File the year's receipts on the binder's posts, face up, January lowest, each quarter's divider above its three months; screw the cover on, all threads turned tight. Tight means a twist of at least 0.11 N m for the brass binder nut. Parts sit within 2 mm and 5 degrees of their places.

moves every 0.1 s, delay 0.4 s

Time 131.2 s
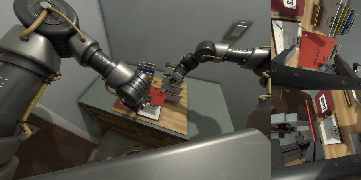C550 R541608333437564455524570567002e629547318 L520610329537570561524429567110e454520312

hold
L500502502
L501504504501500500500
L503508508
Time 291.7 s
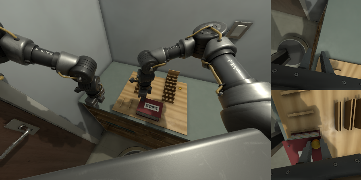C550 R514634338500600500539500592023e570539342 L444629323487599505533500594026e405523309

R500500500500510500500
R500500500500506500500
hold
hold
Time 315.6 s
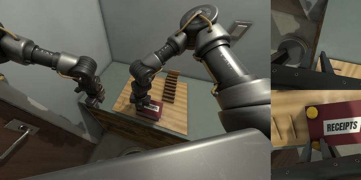C550 R508634320500600500598500478024e554529340 L444629323487599505533500594026e405523309

R500500500500558500500
R500500500500559500500e502504501
R499500500500560500500
R499500500500559500500
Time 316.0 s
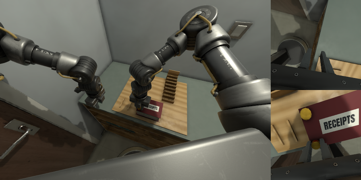C550 R508634319500600500583500445023e554529340 L444629323487599505533500594026e405523309

R499500501501560500500
R499500501501559500500e501502501
R499500501501559500500
R499500502501559500500
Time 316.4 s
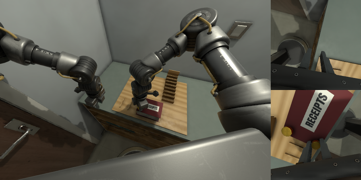C550 R508634319500600500527500404023e554531340 L444629323487599505533500594026e405523310

R499500502501560500500e501503501
R500500502501559500500
R500500502501559500500
R500500502501559500500
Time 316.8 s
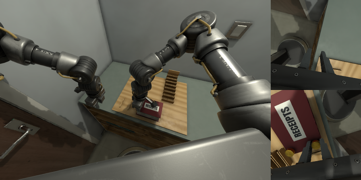C550 R508634319500600500439500421023e555533341 L444629323487599505533500594026e405523310

R500500503501559500500e499503500
R501500503501559499500
R501500503501559499500
R501500502501559499500e501502501
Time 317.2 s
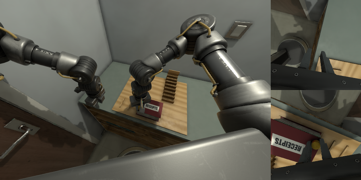C550 R508634319500600500400500492023e557535342 L444629323487599505533500594026e405523310

R502500502500559500500
R502500502500559500500
R502500502501559499500e501502501
R502500501501560499500
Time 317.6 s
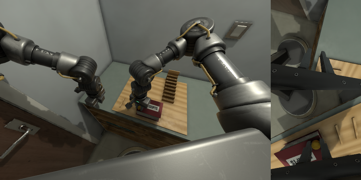C550 R507634319500600500420500560023e557536342 L444629323487599505533500594026e405523310

R502500501500557499500
R502500501500541499500
hold
hold
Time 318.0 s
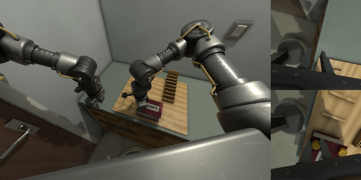C550 R507634319499600500490500599023e557538342 L444629323487599505533500594026e405523310

R502500500500500500500
hold
hold
R501500500500500500500
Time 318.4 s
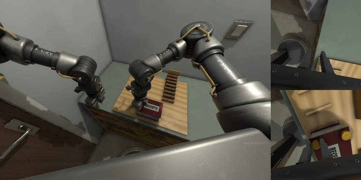C550 R507634320500600500545500589023e558539342 L444629323487599505533500594026e405523309

hold
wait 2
R500500500500500500500
hold
hold
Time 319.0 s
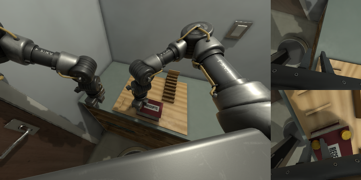C550 R507634319500600500546500589023e558539342 L444629323487599505533500594026e405523309

hold
R500500500500500500510
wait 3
R500500500500497500500
R501500500500478499500
R502500500500457499500
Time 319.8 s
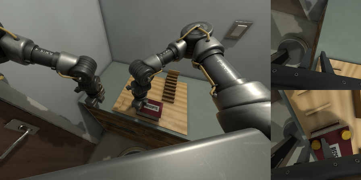C550 R507634320500600500546500589034e558539342 L444629323487599505533500594026e405523309

R502500499500444500500
R501500499500441500500e498494499
R500500500500441500500
R500499500500441500500
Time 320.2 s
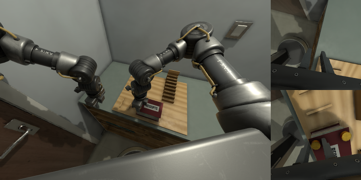C550 R507634320500600500528500596033e557539342 L444629323487599505533500594026e405523309

R500499500499441500500
R500500500500441500500e498494499
R500500500500441500500
R501500500500441500500
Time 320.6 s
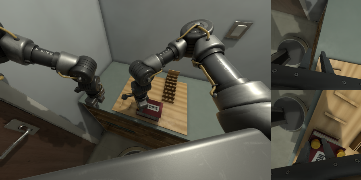C550 R508634319500600500458500591033e557537342 L444629323487599505533500594026e405523309

R500500500500441500500
R500500500500442500500e499494499
R500500500500441500500
R500499500500441500500
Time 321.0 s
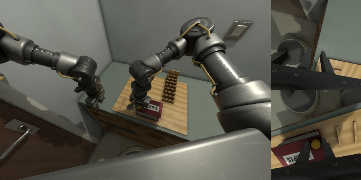C550 R508634319500600500402500520033e556536342 L444629323487599505533500594026e405523309

R500499499499441500500
R500500500499441500500e499494499
R500500500500441500500
R500500500500441500500
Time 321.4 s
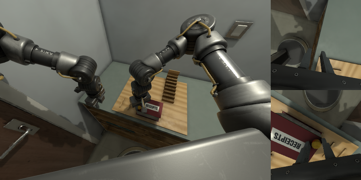C550 R508633319500600500418500442033e556534341 L444629323487599505533500594026e405523309

R500500499500441500500
R500500500500441500500
R500500500500441500500e496494498
R500500500500441500500
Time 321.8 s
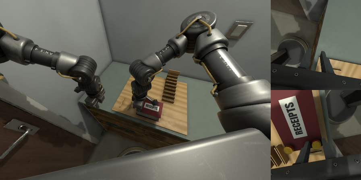C550 R508633319500600500487500401033e555532341 L444629323487599505533500594026e405523309

R500500500499441500500
R500500500499443500500
R501499500500462500500
R501499500500483500467
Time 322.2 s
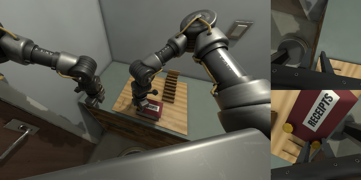C550 R508634319500600500556500417033e554531340 L444629323487599505533500594026e405523309

R500500500
hold
hold
R501500499500503500500
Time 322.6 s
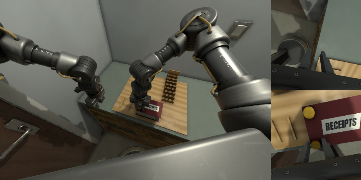C550 R508634319500600500597500475033e554530340 L444629323487599505533500594026e405523309

R501500499500521500500e498499499
R501500499500542500500
R501500499500556500500
R500500500500559500500
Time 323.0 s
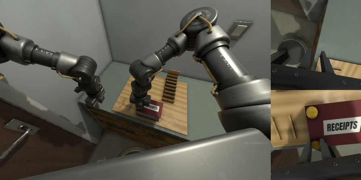C550 R508634320500600500598500478023e554530340 L444629323487599505533500594026e405523309

R500500500500559500500e499503500
R500500500501559500500
R500500500501559500500
R500500500500559500500
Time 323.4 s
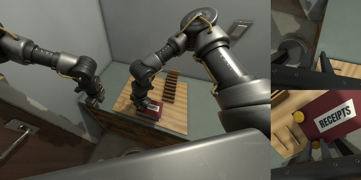C550 R508634319500600500576500435023e555530340 L444629323487599505533500594026e405523309

R500500501500559500500
R500500501501559500500e499503500
R500500501501559500500
R500501501500557500500
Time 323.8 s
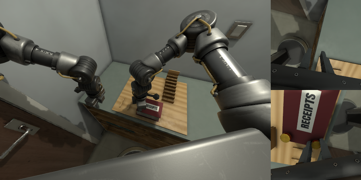C550 R508634319500600500493500400023e556533341 L444629323487599505533500594026e405523310

R500501501500545500500
R500500502501531499500
R501500502501522499500e498498500
R501500502501520500500
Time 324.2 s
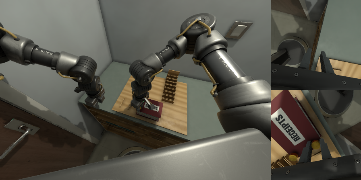C550 R508634319500600500429500429023e556534341 L444629323487599505533500594026e405523310

R501501502501520500500
R501501502500521500500
R501501502500533500500
R501501502501548499500e498501500
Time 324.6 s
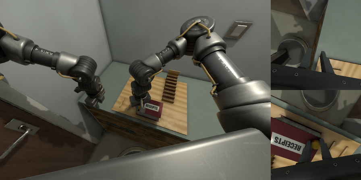C550 R508634319500600500404500472023e556535342 L444629323487599505533500594026e405523310

R501501502501557499500
R501501502501559499500
R502501502500559500500
R502501501500558500500e501503500
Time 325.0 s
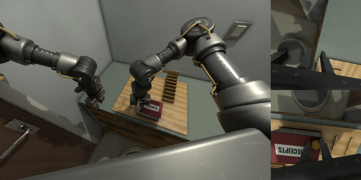C550 R508634319500600499400500506023e557536342 L444629323487599505533500594026e405523310

R502501501501559499500
R502501501501559499500
R502501501500559499500
R502501501500557500500e501503500
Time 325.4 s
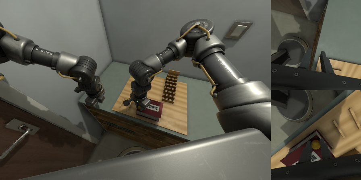C550 R508634319500600500435500576023e557538342 L444629323487599505533500594026e405523310

R502501500500538500500
R502501500500517500500
hold
hold
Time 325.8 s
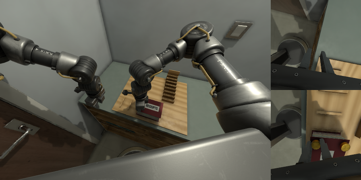C550 R508634319500600500512500599023e558539342 L444629323487599505533500594026e405523309

R501500500500500500500
hold
hold
hold
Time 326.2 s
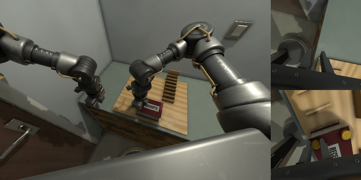C550 R508634319500600500546500589023e558539342 L444629323487599505533500594026e405523309

R500500500500500500500
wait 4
R500500500500500500510
hold
hold
hold
R501500500500487500500
R502500500500464499500
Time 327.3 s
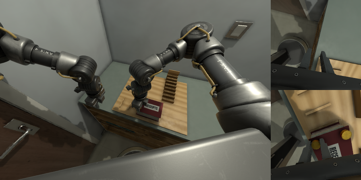C550 R507634319500600500546500589030e558539342 L444629323487599505533500594026e405523309

R502500500500448499500
R501500499500442500500e498495499
R500500499500441500500
R500500500500441500500
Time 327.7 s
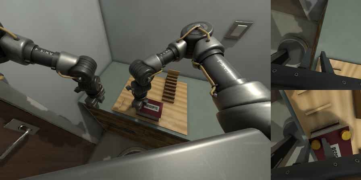C550 R507634319500600500541500591033e558539342 L444629323487599505533500594026e405523309

R500500500500441500500
R500500500499441500500e499494499
R500500500499441500500
R500499500500441500500
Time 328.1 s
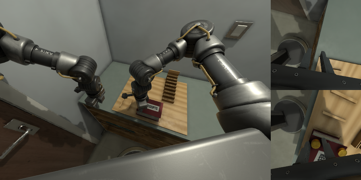C550 R508634319500600500466500594033e557538342 L444629323487599505533500594026e405523309

R500499500500441500500
R500500500500441500500e497494499
R500500500500440500500
R500500500500440500500
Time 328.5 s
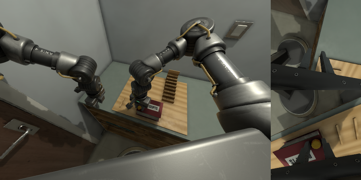C550 R508634319501600500404501529033e556536342 L444629323487599505533500594026e405523309

R500500500499441500500
R500499500499441500500e500495499
R500499500500441500500
R500500500500441500500
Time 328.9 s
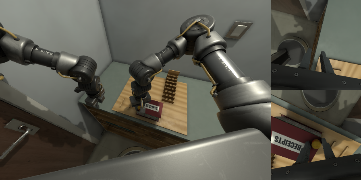C550 R508634319501600500414501449033e555534341 L444629323487599505533500594026e405523309

R500500500500441500500e498495499
R500500500499441500500
R500499500499441500500
R500500500499441500500e498495498
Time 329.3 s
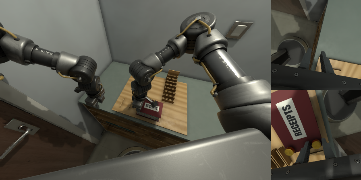C550 R508634319501600500469500405033e555533341 L444629323487599505533500594026e405523309

R500500500500441500500
R500500499500441500500
R500499499500454500500
R500500500500476500500
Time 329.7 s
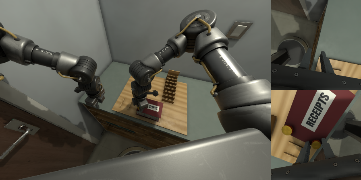C550 R508634320500600500558500418033e554531340 L444629323487599505533500594026e405523309

R500500500500492500467
hold
hold
hold
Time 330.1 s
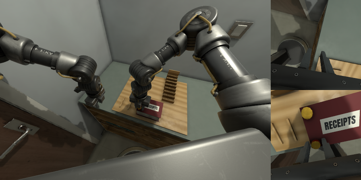C550 R508633319500600500596500472033e554529340 L444629323487599505533500594026e405523309

R501500500500514500500
R501500500500536500500e500500500
R501500500500554500500
R500500500500560500500
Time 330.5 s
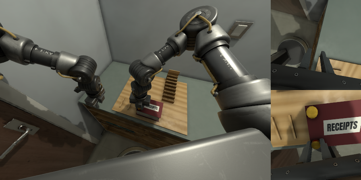C550 R508633319500600500598500479024e554529340 L444629323487599505533500594026e405523309

R500500500500562500500
R500500500501562500500e503504502
R500500500501562500500
R500500500501562500500e501502501
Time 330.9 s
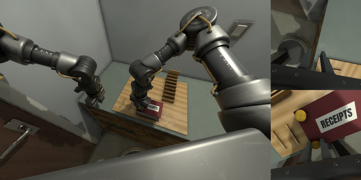C550 R508634319500600500573500432023e554530340 L444629323487599505533500594026e405523309

R500500501501562500500
R500500501501562500500
R500500501501562500500
R500500501501562500500e500502500
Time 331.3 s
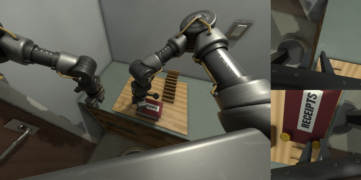C550 R508633319501600500506500400023e555532341 L444629323487599505533500594026e405523309

R500500501501562500500
R500500501501561499500
R501500501501561499500
R501500502501562499500e500502501
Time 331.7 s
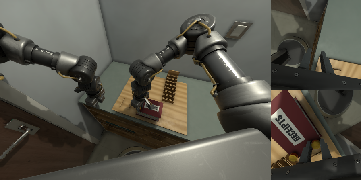C550 R508634319500600499421500439023e556535341 L444629323487599505533500594026e405523310

R501500502501562499500
R501500501501562499500
R501500501501562499500e500503501
R502500501500562500500
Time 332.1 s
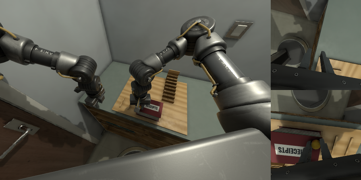C550 R508634319500600500402500520023e557536342 L444629323487599505533500594026e405523309

R502500501500557500500
R502500501501550499500e501501501
R502500501500541499500
R502500501500533499500
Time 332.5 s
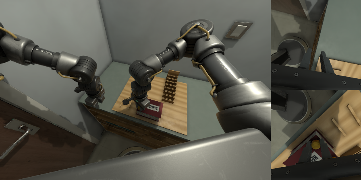C550 R508634319500600500452500588023e557538342 L444629323487599505533500594026e405523309

R502500500501526500500
R502500500501520500500
R502500500500515500500
R501500500500511499500
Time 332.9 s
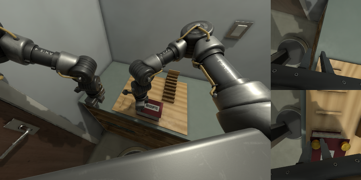C550 R508633319500600500516500599023e558539342 L444629323487599505533500594026e405523309

R501500500500507499500
hold
hold
R501500500500500500512
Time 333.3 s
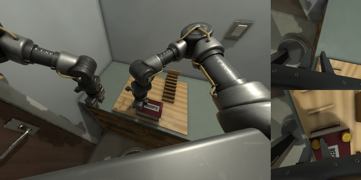C550 R508633319500600500539500592024e558540342 L444629323487599505533500594026e405523309

hold
hold
hold
R500499500
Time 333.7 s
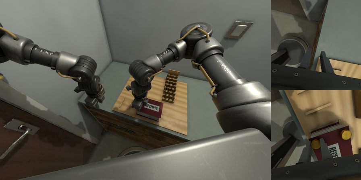C550 R508633319500600500545500589023e558540342 L444629323487599505533500594026e405523309

R500492500
R500484500e500484497
R500482500
R502484500
